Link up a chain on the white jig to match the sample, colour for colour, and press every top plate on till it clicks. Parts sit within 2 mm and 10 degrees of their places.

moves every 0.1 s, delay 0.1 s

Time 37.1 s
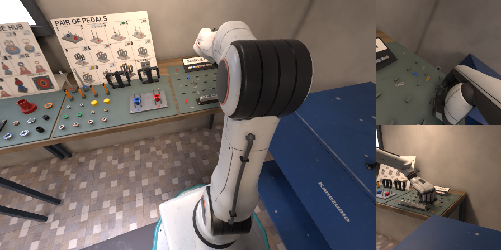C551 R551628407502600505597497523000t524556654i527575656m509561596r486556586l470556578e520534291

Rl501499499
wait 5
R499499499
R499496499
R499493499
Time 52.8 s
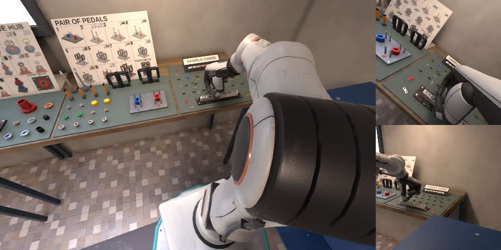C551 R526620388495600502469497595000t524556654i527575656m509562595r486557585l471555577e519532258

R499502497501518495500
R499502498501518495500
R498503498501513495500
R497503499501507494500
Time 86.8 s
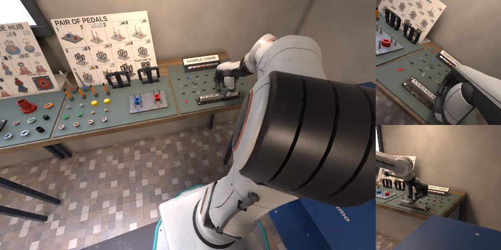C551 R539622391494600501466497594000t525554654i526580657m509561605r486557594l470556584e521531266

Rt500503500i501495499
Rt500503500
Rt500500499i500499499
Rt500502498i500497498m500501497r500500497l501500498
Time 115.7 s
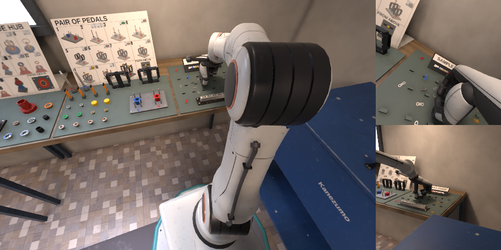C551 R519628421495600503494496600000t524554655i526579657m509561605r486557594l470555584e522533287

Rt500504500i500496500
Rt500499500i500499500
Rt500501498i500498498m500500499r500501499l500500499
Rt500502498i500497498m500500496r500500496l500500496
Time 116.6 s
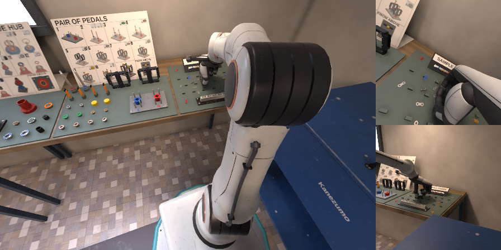C551 R519628421495600503494496600000t524556654i526575656m509561600r486557590l471555580e522533287

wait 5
R499499499
R499496499
R499493499
R499491499
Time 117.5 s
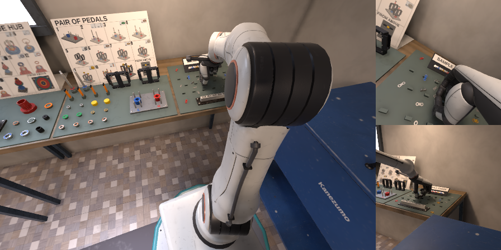C551 R519627421495600503494496600000t524556654i526575656m509561600r486557590l471555580e522533286

R498490499
R498490499
R498491499
R499493499
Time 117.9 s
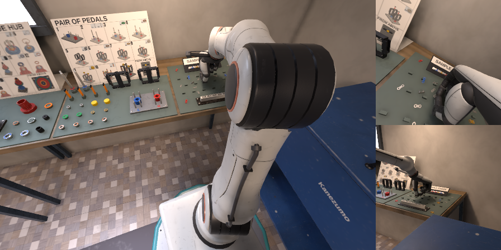C551 R519623421495600503494496600000t524556654i526575656m509561600r486557590l471555580e522533285

R499496499
hold
hold
hold
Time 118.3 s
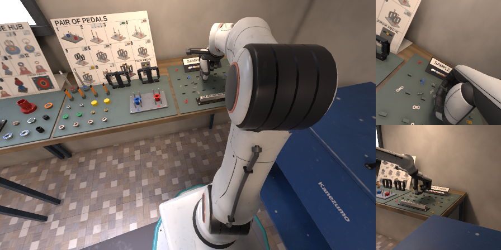C551 R519621421495600503494496600000t524556654i526575656m509561600r486557590l471555580e522533285

R503494494500497500500
R509487489500494500500
R518487480500491500500
R526493472500488500500
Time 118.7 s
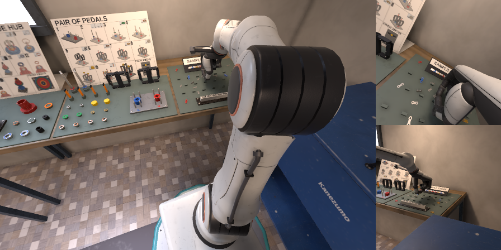C551 R524617417495600503486496599000t524556654i526575656m509561600r486557590l471555580e523532281

R532498466500485501500
R535500464499484501500
R533500466499485500500
R528500470499487500500
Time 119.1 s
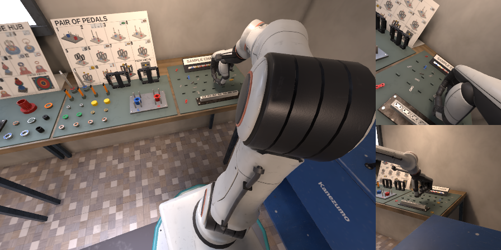C551 R538616403494600503465495593000t524556654i526575656m509561600r486557590l471555580e523531274

R521500477498490500500
R515502484498493500500
R508502491
hold
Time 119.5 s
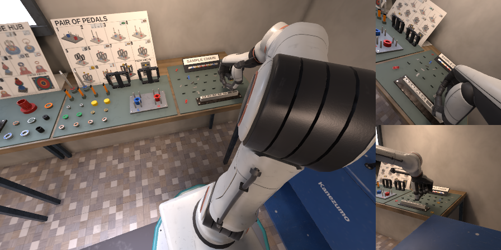C551 R545616395493600502455495589000t524556654i526575656m509561600r486557590l471555580e524531273

hold
hold
R498505494501501496500
R496509490502501494500
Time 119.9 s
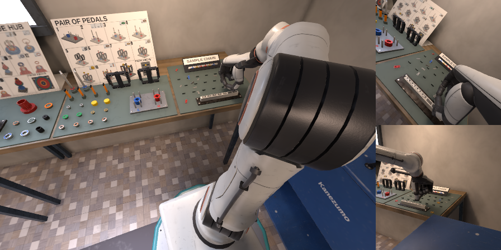C551 R545617394495600502455497589000t524556654i526575656m509561600r486557590l471555580e523531272

R495510490503501493500
R497510493503501494500
R498509496
R498507498
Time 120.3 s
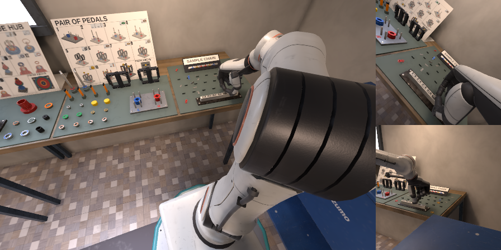C551 R545621392503600505456497590000t524556654i526575656m509561600r486557590l471555580e521531267

hold
hold
hold
R499502500
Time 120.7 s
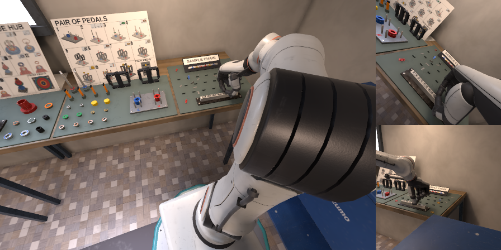C551 R544622392503600505456497590000t524556654i526575656m509561600r486557590l471555580e521531267

hold
R499502499
hold
hold
R499502499501499499500
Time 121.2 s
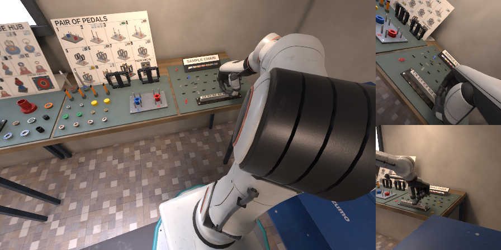C551 R545622392503600505456497590000t524556654i526575656m509561600r486557590l471555580e521531267

R499502498501496498500
R499502497501494498500l500499499
R498502497501493498500
hold
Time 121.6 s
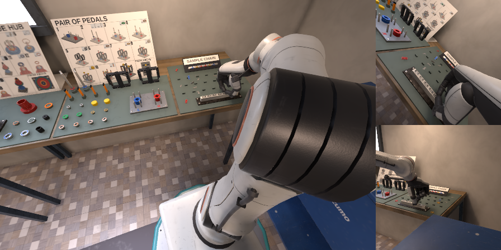C551 R545622391505600508449496586000t524556654i526576657m509561600r486557590l470555580e521531267

R498502499500500499500l500500499
R498502499500504500500
R497502500500507500500
R496502500499503501500
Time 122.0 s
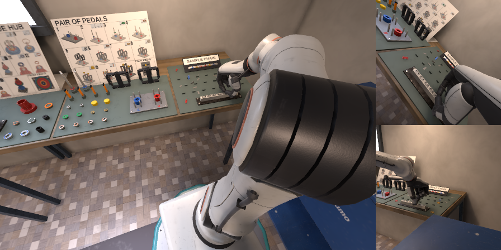C551 R544622391506600507453496588000t524556654i526575656m509561600r486557590l470555579e520531266

R496502500499498501500
R497502500498495502500
R498502500498495503500
R499503499498500503500l501499499
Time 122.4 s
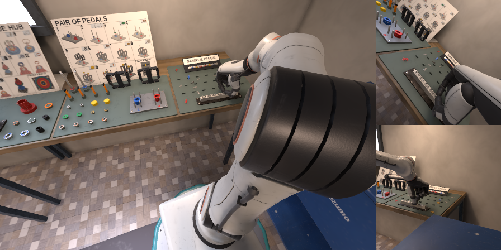C551 R543622392502600505449497586000t524556654i526575656m509561600r486557590l470555579e522531269

R500502497498506503500
R500502497499508502500
R500502498499507502500l501500499
R499502499498501503500
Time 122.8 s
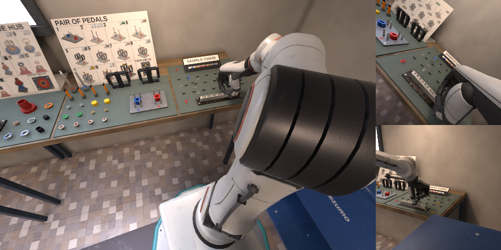C551 R544622391499600503457496590000t524557653i526575656m509561600r486557590l470554578e521531268

R500503500497495505500
R500502501
hold
Ri500499500
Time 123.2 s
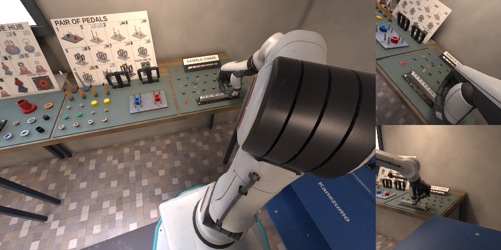C551 R544622391494600501454497589000t524557653i527575656m509561600r486557590l470554578e523531272

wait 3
Rt500499500i500501500
Rt500498500i500502500
Rt500497500i500503500
Rt500497500i499503500
Rt500495500i499507500m500500501r500500501l500500501
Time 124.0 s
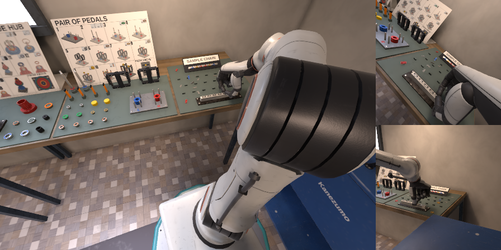C551 R544623391494600501454497589000t524554653i527577655m509561600r486557590l470554578e523531272

Rt500496501i498508501m500501503r500500502l500500502
Ri499507501m500500503r500500503l500500502
Ri500502501m500501503l501500502
Ri500499500r500501502l501500502
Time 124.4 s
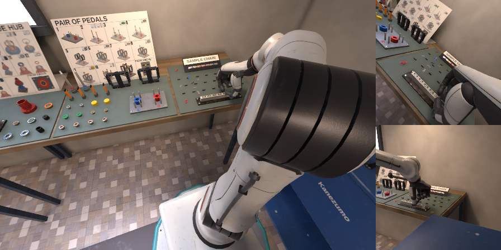C551 R544623391494600501454497589001t524551654i525585657m509561604r486557592l470554581e523531272

Rt500499500m499501502
R499500499i500499500l500501502
R500495500
R501489501
R504486503l500501502
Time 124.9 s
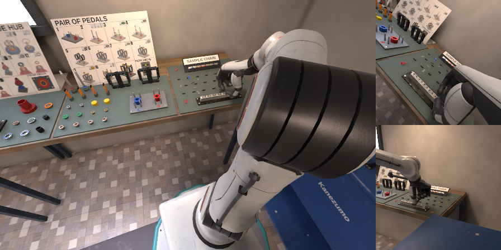C551 R544620392494600501454497589002t524550654i526584657m508562605r486557594l470554583e523531271

R507489504
R505494503
hold
hold
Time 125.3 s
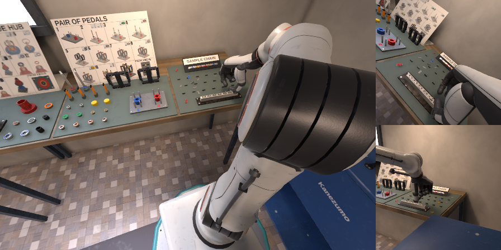C551 R546617393494600501454497589002t524550654i526584657m508562605r486557594l470555584e523531273

hold
R495504498500503500500
R492507498500506500500
R493510498500506500500
R496511499500504500500
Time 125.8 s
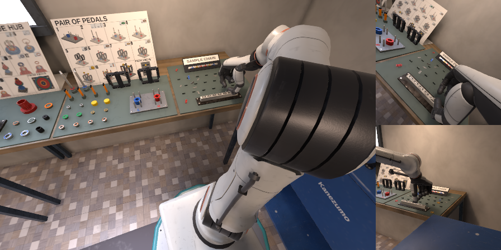C551 R545619393494600501459497591002t524550654i526584657m508562605r486557594l470555584e522531271

R498509499
R499507499
hold
hold
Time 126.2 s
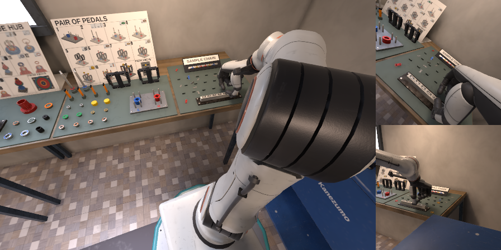C551 R544622393494600501461497592002t524550654i526584657m508562605r486557594l470555584e523531271

Ri501500500
hold
Rt500502501i500497500
Rt500504501i500495500
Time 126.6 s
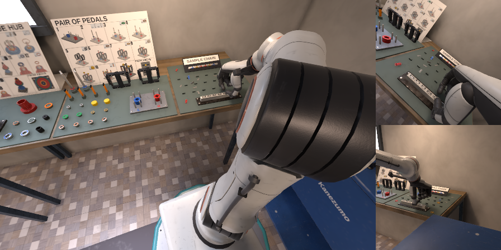C551 R544622393494600501461497592001t524550654i526584657m508562605r486557594l470555584e523531271

Rt500504500i500495500
Rt500504500i500495500
Rt500504500i500495500
Ri500495500
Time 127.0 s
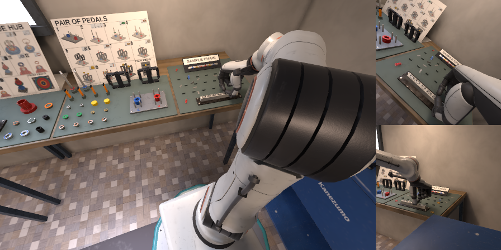C551 R544622393494600501461497592000t524555655i526578657m508562605r486557594l470555584e523531271

Rt500504500
Rt500501498i500498498
Rt501503497i501496497m500500496r499500496l501501497
Rl501501496
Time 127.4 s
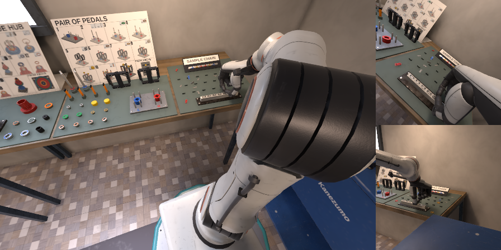C551 R544622393494600501461497592000t524557654i526576656m509562604r486557593l470555584e523531271

Rm500500495r500500496
Rm500500495r500500496l501501496
Rt500503499r500500496
Rm500500497l502499499
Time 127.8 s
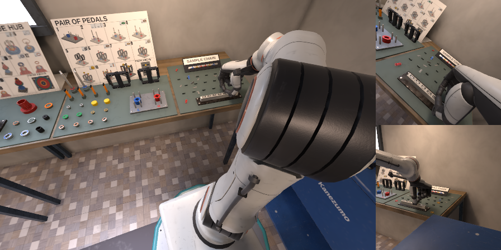C551 R544622393494600501461497592000t525557654i527576656m509562598r486557587l470557578e523531271

Rl502499499
hold
Rr500501499l502499499
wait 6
R499500500
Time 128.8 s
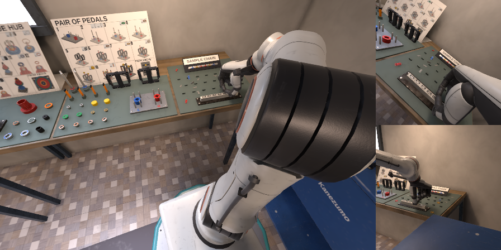C551 R544622393494600501461497592000t525557654i527576656m509562596r487558586l472555577e523531271

R499499500
R498497499
R498497499
hold
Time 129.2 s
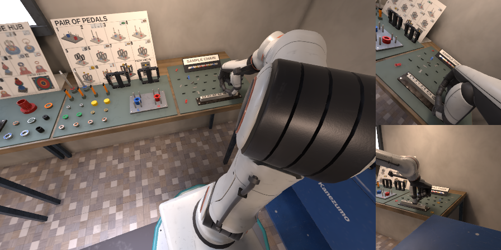C551 R544621392494600501461497592000t524557654i527576656m509562596r487558586l472555577e522531270

hold
hold
R499500499501506498500
R500501498501512497500
R499501497501514497500
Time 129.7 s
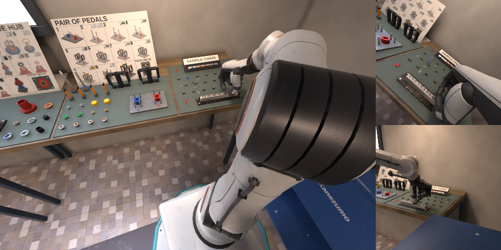C551 R545621393495600502466497594000t524557654i527576656m509562596r487558586l472555577e521531267

R499502497501514497500
R499501497501514496500
R499502498501514496500
R498502499501510496500
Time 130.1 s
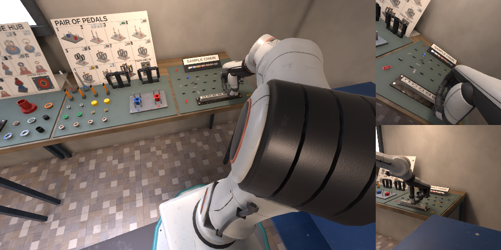C551 R545621392500600503487497599000t524557654i527576656m509562596r487558586l472555577e519531261

R497503499501505495500
R497502499
hold
hold
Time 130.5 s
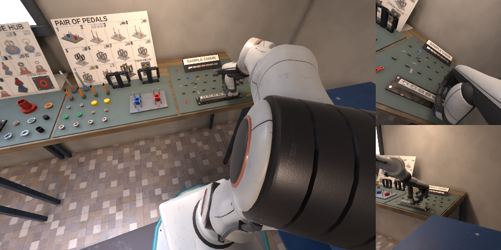C551 R545622392505600504494496600000t524557654i527576656m509562596r487558586l472555577e519532259

R499502499500498499500
R499502498500496498500
R498502497500494497500
R498502497500493497500
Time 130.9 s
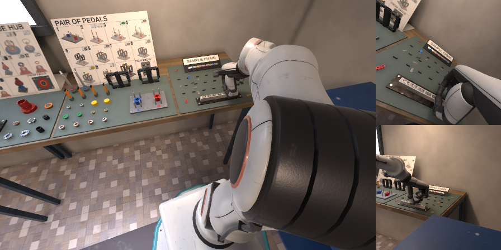C551 R545622391507600505490496599000t524557654i527576656m509562596r487558586l472555577e519532258

R498502498
R498502499500500500500l501499500
R498502500499505500500
R497502500499507500500
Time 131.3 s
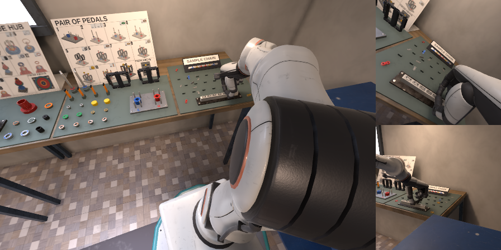C551 R545622391508600505486496599000t524557654i527576656m509562596r487558586l472555577e519532258

R496502500500503501500
R496502500500498502500
R497502500499495503500
R498502500499495504500
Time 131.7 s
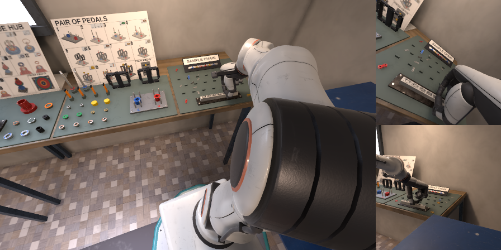C551 R545622391506600504489497599000t524557654i527576656m509562596r487558585l472554577e519531259

R499502499500500504500
R499502498500506503500
R499502497500508502500
R499503498499508502500
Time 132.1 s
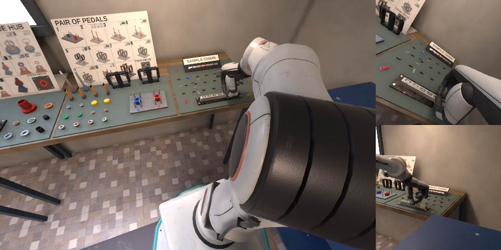C551 R544622391501600504491496600000t524557654i527576656m509562596r487558585l472554577e518532259

R499503499499502504500
R499503500499495506500
R500502501500495504500
hold
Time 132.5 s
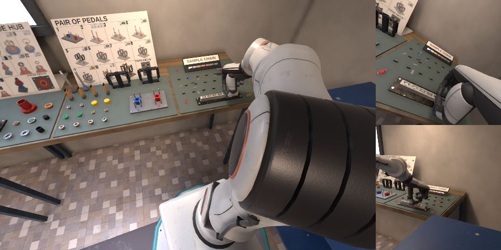C551 R544622391495600503492497600000t524557654i527576656m509562596r487558585l472554577e519531261

hold
Rt500502499i500498499l500499500
Rt500501500i500499500l500499500
Rt500499500i500501500l500501500
Rt500498500i500502500l501501500
Rt500497500i500503500
Rt500497500i500503500
